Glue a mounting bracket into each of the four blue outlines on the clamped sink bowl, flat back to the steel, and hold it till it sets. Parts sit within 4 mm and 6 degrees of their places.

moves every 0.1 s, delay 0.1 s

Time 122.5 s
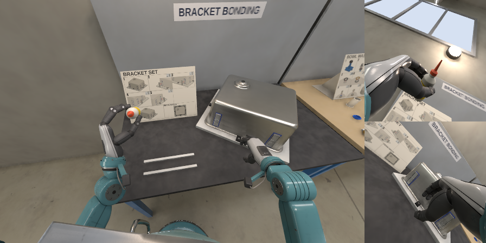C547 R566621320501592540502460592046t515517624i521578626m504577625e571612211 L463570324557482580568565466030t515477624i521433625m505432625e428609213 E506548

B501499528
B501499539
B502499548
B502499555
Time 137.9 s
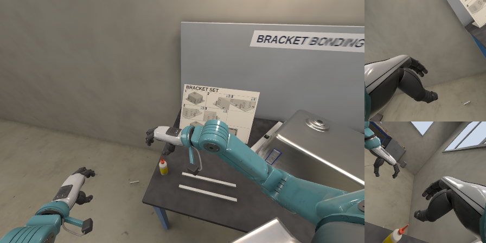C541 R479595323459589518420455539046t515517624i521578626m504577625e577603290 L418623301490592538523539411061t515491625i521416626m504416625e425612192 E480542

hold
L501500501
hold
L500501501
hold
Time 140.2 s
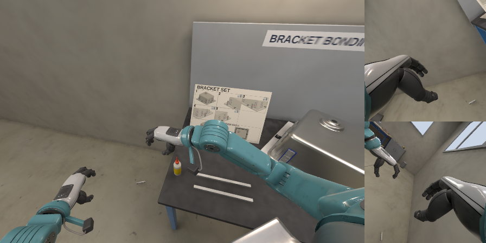C541 R479595323459589518420455539046t515517624i521578626m504577625e581599294 L418623301490592538523540411061t515491625i521416626m504416625e425612193 E480542

B522556499
B523559499
B524562499
B524564499
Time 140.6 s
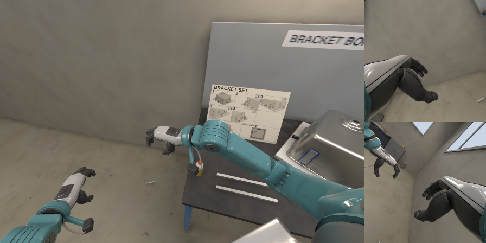C541 R479595323459589518420455539046t515517624i521578626m504577625e577599294 L418623301490592538523539411061t515491625i521416626m504416625e421612193 E480542

B525564499
B525564499
B524564499
B523562499
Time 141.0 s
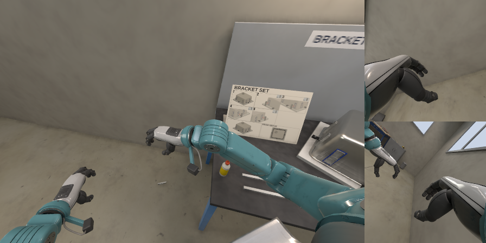C541 R479595323459589518420455539046t515517624i521578626m504577625e577599294 L418623301490592538523539411061t515491625i521416626m504416625e421612193 E480542

B523559499
B522555499
B520551499
B518547499
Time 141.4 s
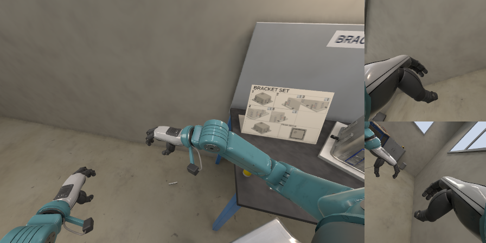C541 R479595323459589518420455539046t515517624i521578626m504577625e578599294 L418623301490592538523539411061t515491625i521416626m504416625e423612193 E480542

B515541500
B513535500
B511528500
B508521499
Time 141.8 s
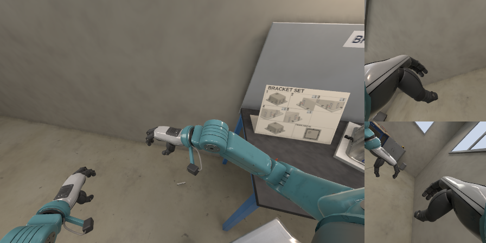C541 R479595323459589518420455539046t515517624i521578626m504577625e580599294 L418623301490592538523539411061t515491625i521416626m504416625e424612193 E480542

B505514499
B503507500
R501500500 B505500501
B513496502
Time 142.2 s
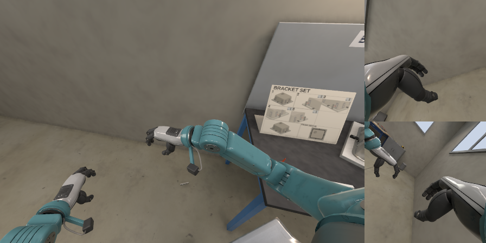C541 R479595323459589518420455539046t515517624i521578626m504577625e581599295 L418623301490592538523540411061t515491625i521416626m504416625e426612193 E480542

B525494503
B537492505
B547489506
B553488507
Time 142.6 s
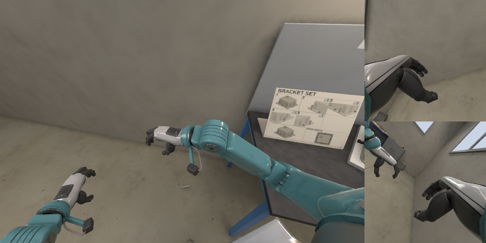C541 R479595323459589518420455539046t515517624i521578626m504577625e580599297 L418623301490592538523540411061t515491625i521416626m504416625e425612196 E480542

B558487507
B560486508
B560486508
B558486508
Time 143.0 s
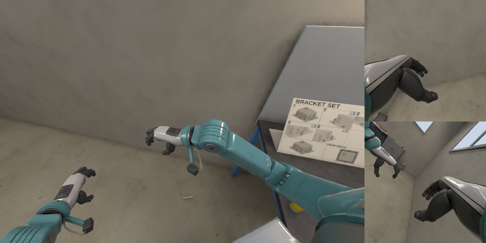C541 R479595323459589518420455539046t515517624i521578626m504577625e580599297 L418623301490592538523539411061t515491625i521416626m504416625e425612196 E480542

B553488507
B545489506
B536491505
B526494503
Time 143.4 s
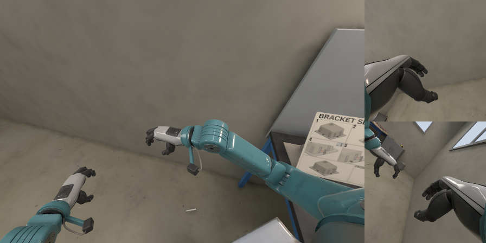C541 R479595323459589518420455539046t515517624i521578626m504577625e581599295 L418623301490592538523539411061t515491625i521416626m504416625e425612194 E480542

B514497501
B504498498
B502495488
B506490474
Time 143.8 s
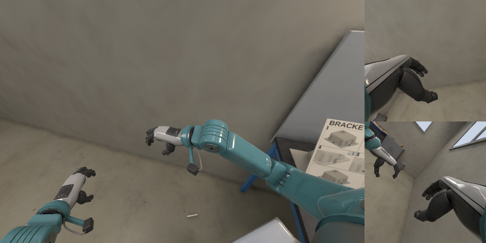C541 R479595323459589518420455539046t515517624i521578626m504577625e582599294 L418623301490592538523539411061t515491625i521416626m504416625e426612194 E480542

B511484460
B514479448
B516475439
B517472433
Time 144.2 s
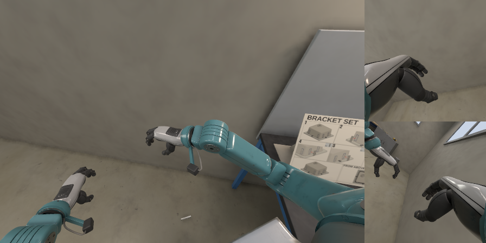C541 R479595323459589518420455539046t515517624i521578626m504577625e581599294 L418623301490592538523539411061t515491625i521416626m504416625e426612193 E480542

B518471430
B518472430
B517473433
B515475438
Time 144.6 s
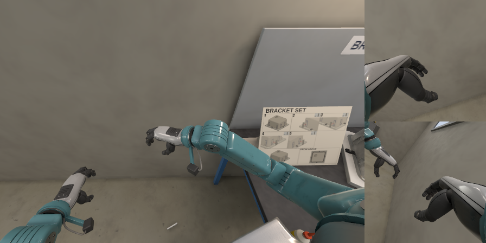C541 R479595323459589518420455539046t515517624i521578626m504577625e581599294 L418623301490592538523539411061t515491625i521416626m504416625e425612192 E480542

B513478447
B511483458
B508489471
B504495486
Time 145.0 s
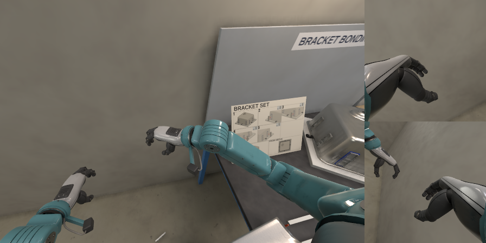C541 R479595323458589518420455539046t515517624i521578626m504577625e581599293 L418623301490592538523539411061t515491625i521416626m504416625e425612193 E480542

hold
hold
hold
hold
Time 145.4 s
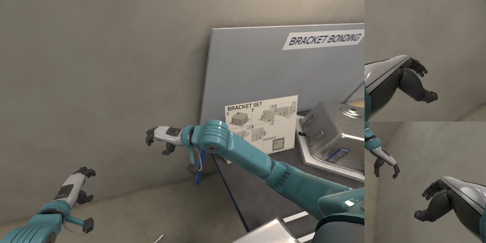C541 R479595323459589518420455539046t515517624i521578626m504577625e581599294 L418623301490592538523540411061t515491625i521416626m504416625e425612193 E480542

hold
E492500
E475500
E460500
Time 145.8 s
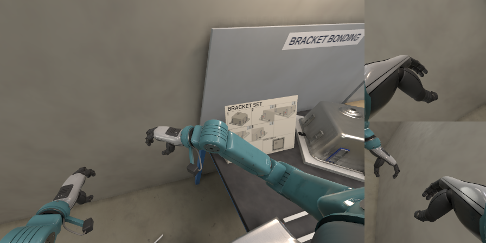C541 R477595323458589517419455537046t515517624i521578626m504577625e580599295 L416623300489592538525540412061t515491625i521416626m504416625e426612191 E479542

E460500
hold
hold
hold
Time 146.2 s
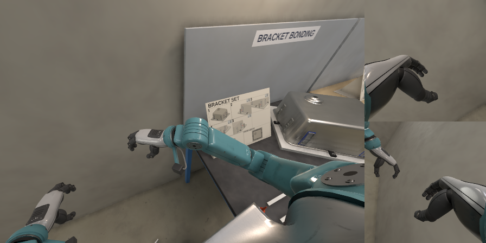C541 R464595318456589511414455525046t515517624i521578626m504577625e569599306 L407623286484592536538540416061t515491625i521416626m504416625e433612181 E471542

hold
hold
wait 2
R509497508500505496500t500505500i500495500m500495500
R518493518500511492500t500508499i500495499m500498499
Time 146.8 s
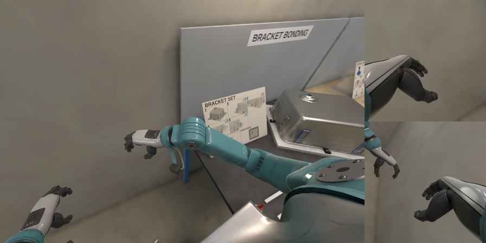C541 R465595320459590512414457527044t515518624i521576626m504576625e569598307 L407623286484592536539540417061t515491625i521416626m504416625e433612180 E470542

R528489527499516490500t500503500i500498500m500498500
R536487535499520488500t500504500i500497500m500499500
R540486539498520488500t501511498i500492499m500496500
R541486539497518490500t500501500i500498500m500499500
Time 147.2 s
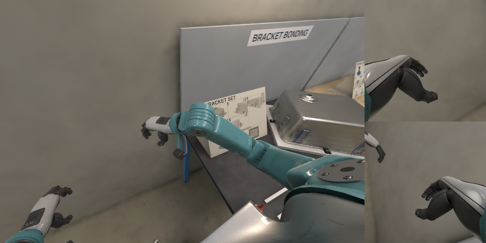C541 R480590334477596518418471550031t515526624i521570625m504573625e571592314 L407623286484592536539540417061t515491625i521416626m504416625e433612180 E470542

R542486539497516491500t500496500i500502500
R542486539496515492500
R542486540495514494500
R542487540495512495500
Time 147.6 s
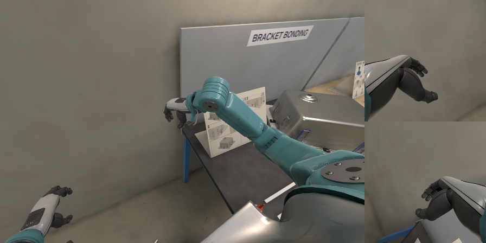C541 R499584351492598515429484569035t515522624i521572625m504573625e578583318 L407623286484592536539540417061t515491625i521416626m504416625e433612180 E470542

R543488539495511496500
R544489539495510497500m500499500
R544489539494509497500
R544490539494508497500
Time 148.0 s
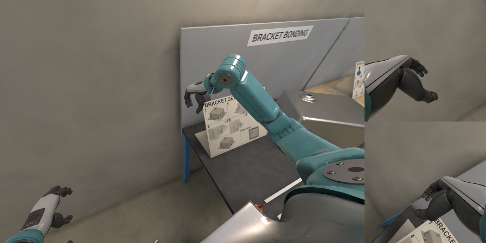C541 R518579367499600507440493580036t515522624i521572625m504572625e586575319 L407623286484592536539540417061t515491625i521416626m504416625e433612180 E470542

R544491539494507497500
R545492538493506498500
R546493538493506497500
R547495538493506496500
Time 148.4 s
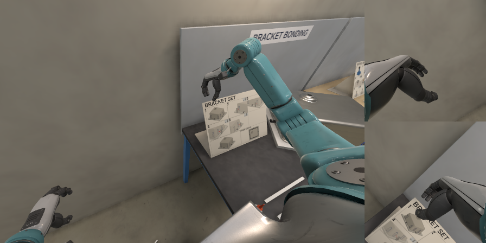C541 R538576383502600496448504585035t515522624i521572625m504572625e590567322 L407623286484592536539540417061t515491625i521416626m504416625e433612180 E470542

R546497537493505496500
R546500537493504495500
R547503536494504493500
R546506534495504491500
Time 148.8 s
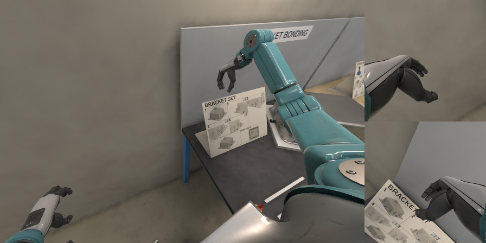C541 R559575399508598484454518587035t515522624i521572625m504572625e586558327 L407623286484592536539540417061t515491625i521416626m504416625e433612180 E470542

R538508527496503491500
R528508519497502492500
R515505510
R505502504501500497500
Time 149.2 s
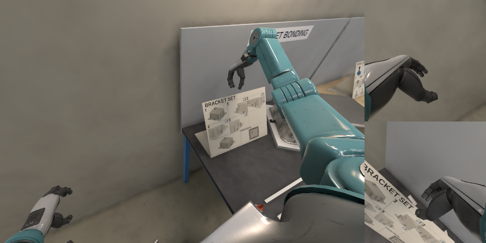C541 R572578407516596478459527587035t515522624i521572625m504572625e580550331 L407623286484592536539540417061t515491625i521416626m504416625e433612180 E470542

R500501501501500498500
hold
hold
hold
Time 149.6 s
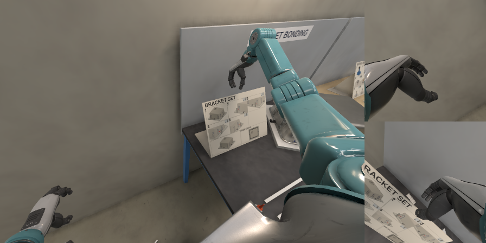C541 R572578407518596479459527587035t515522624i521572625m504572625e580550331 L407623286484592536539540417061t515491625i521416626m504416625e433612180 E470542

R499500500
hold
R499500500
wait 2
R501507499t500502500i500498500m500498500
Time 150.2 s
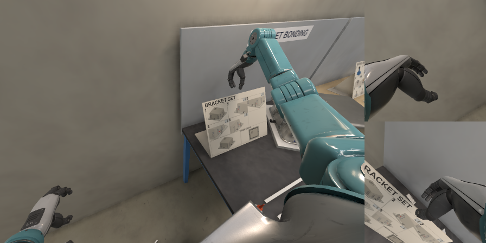C541 R571578407518596479459527587035t515522624i521572625m504572625e580550331 L407623286484592536539540417061t515491625i521416626m504416625e433612180 E470542

R502515498500501500500t500504500i500496500m500496500
R503520496i500496500m500496500
R504522493t500501500i500499500m499500500
R505521492t500509498i500494498m500497499
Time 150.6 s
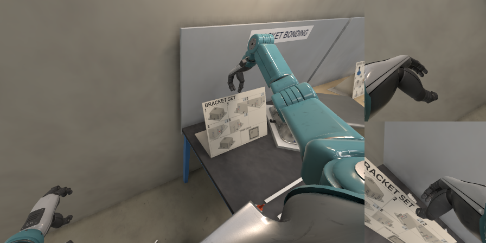C541 R572585406518596479460527588028t515525624i521568625m504568625e584556328 L407623286484592536539540417061t515491625i521416626m504416625e433612180 E470542

R504518492t500499500i500499500m500500501
R503514492t500506499i500496499m500497499
R502511493t500497501i500502501m500500501
R502506496t500503500i500499500m500499500
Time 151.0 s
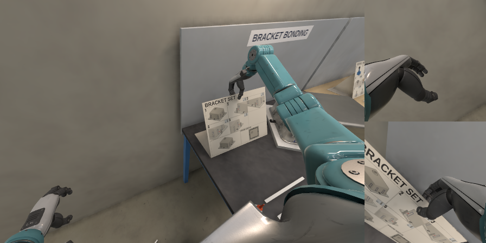C541 R574592402518596479460526588022t515529623i521565624m504567625e588560325 L407623286484592536539540417061t515491625i521416626m504416625e433612180 E470542

R501502499t500497501i500503501m500501501
Ri500501501
hold
Rt500502501i500498500m500497500
Rt500504501i500494500m500494500
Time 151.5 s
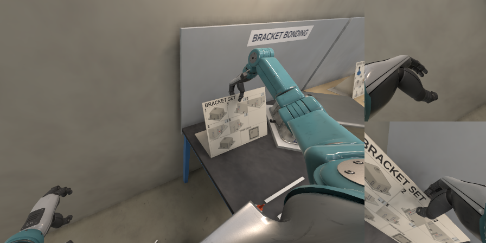C541 R574593402518596479460526588026t515527624i521567626m504567626e589561324 L407623286484592536539540417061t515491625i521416626m504416625e433612180 E470542

Rt500505500i500494500
Rt500506500i500494500m500494500
Rt500506500i500493500m500494500
Rt500505500i500494500m500494500
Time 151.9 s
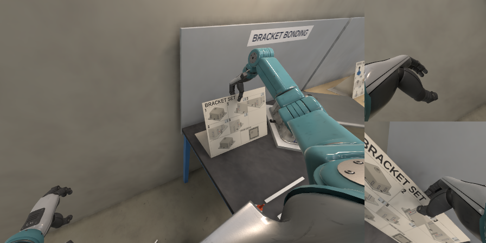C541 R574593402518596479460527588012t516533625i521560626m504560626e589561324 L407623286484592536539540417061t515491625i521416626m504416625e433612180 E470542

Rt500506499i500493499m500494499
Rt499506499i500493499m500494499
Ri500499500m500499500
Rt500504499i500497499m500499499
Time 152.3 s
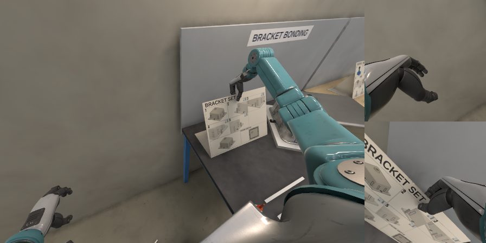C541 R574593402518596479460526588001t515538625i521553626m504554626e589561324 L407623286484592536539540417061t515491625i521416626m504416625e433612180 E470542

Rt502513495i499491496m500495497
R500500500t503522491i499484493m501492496
Rt503524489i499483492m501491496
Ri499483492m501491496
R500499499
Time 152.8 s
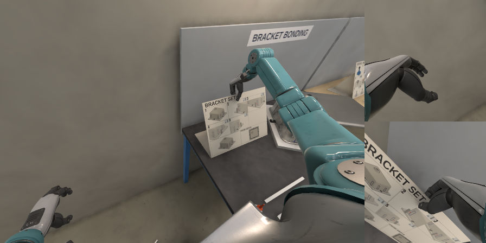C541 R574593402518596479460527588000t515541624i519553625m505553625e589561324 L407623286484592536539540417061t515491625i521416626m504416625e433612180 E470542

hold
R501498498i503482492m500491495
hold
R501498498
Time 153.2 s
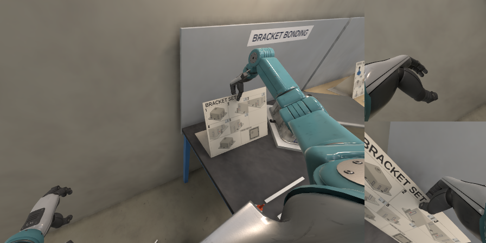C541 R574593401518596479460527588000t515541624i520553625m505553625e589561324 L407623286484592536539540417061t515491625i521416626m504416625e433612180 E470542

hold
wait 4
R501499499
hold
R500499500
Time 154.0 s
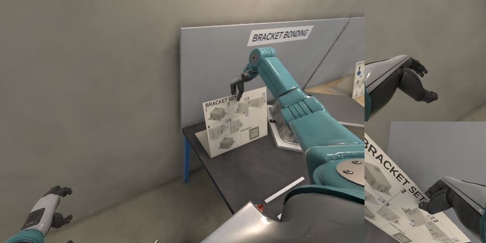C541 R575593400518596479460527588000t515541624i520553625m505553625e590561324 L407623286484592536539540417061t515491625i521416626m504416625e433612180 E470542

hold
hold
R501498497
R502497494
R504495491
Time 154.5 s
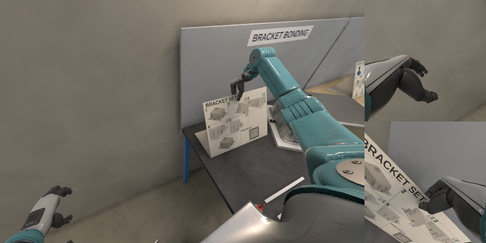C541 R575592400518596479460526588000t515541624i520553625m505553625e591561323 L407623286484592536539539417061t515491625i521416626m504416625e433612180 E470542

R506493488
R507489484
R507486482
R508483482
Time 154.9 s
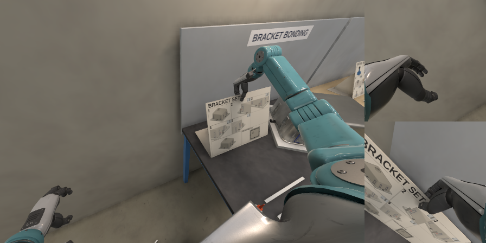C541 R577589394518596479460526588000t515540624i520552625m505553625e598560318 L407623286484592536539540417061t515491625i521416626m504416625e433612180 E470542

R507480484
R506478486
R505479487i499484492m500492496
R505481490
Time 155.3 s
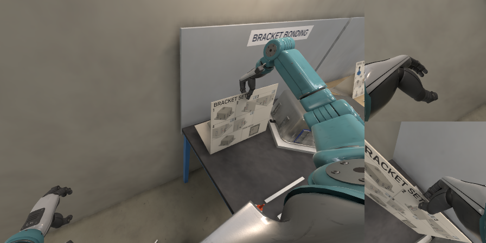C541 R580580387518596480460526588000t515540624i521552625m505553625e603557315 L407623286484592536539540417061t515491625i521416626m504416625e433612180 E470542

R504483493
R502487495
R501492497i497486493
R500495499
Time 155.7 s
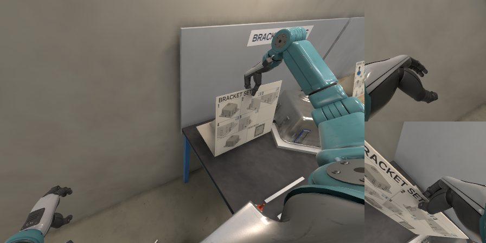C541 R582574384518596479460526588000t516540624i523551625m504553625e604555315 L407623286484592536539540417061t515491625i521416626m504416625e433612180 E470542

hold
hold
hold
hold
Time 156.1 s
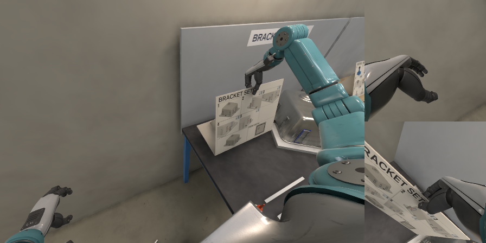C541 R582574384518596479460526588000t516540624i523551625m504553625e604555315 L407623286484592536539540417061t515491625i521416626m504416625e433612180 E470542

R496498497 L491499493498501496500
R491497494 L480498484496501493500
R484495489 L469499473497498492500
R477493485500501500500 L462501464498495493500
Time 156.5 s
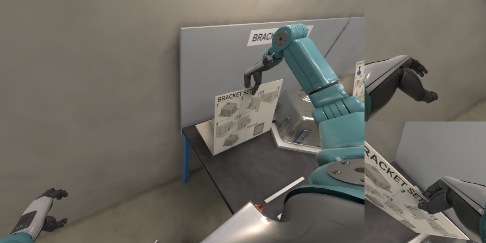C541 R579573383518596479460526588000t516540624i523551625m504553625e604555315 L401622281490594533541534415061t515491625i521416626m504416625e425608175 E470542

R471492481e504493498 L460503459501490497500
R465491478500502501500e505489498 L461504458504485501500
R461491475e500492502 L462506457505481505500
R459492474499502501500e495494506 L463507457504479507500
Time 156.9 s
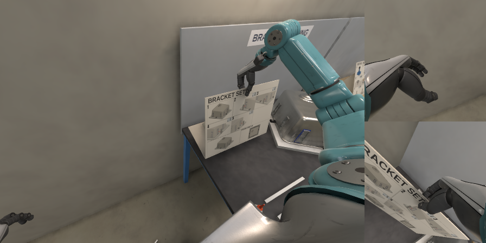C541 R566570374517596479462526589000t516540624i523551625m504553625e605552314 L384624264487593534555535425061t515491625i521416626m504416625e430602161 E470542

R457493474e491496509 L463507457501477507500
R458493474500501500500e487495512 L465506459498476506500
R458494474500502500500e486493513 L471503466496479504500
R457495474e484491514 L478501476494484502500
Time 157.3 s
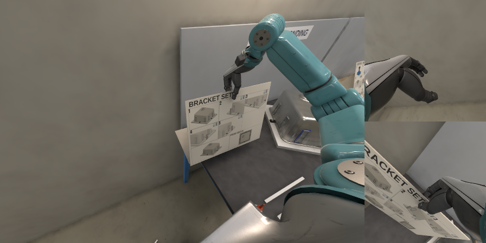C541 R547567363517596479464526590000t516540624i523551625m504553625e601550319 L368626246469591527574541446061t515491625i521416626m504416625e444605162 E470542

R458497474499502501500e481490515 L488500488496491501500
R458498474t503525489i496485493e480489515 L496500496
R458498474499501500500e477486516
R457499474500502500500e472485517
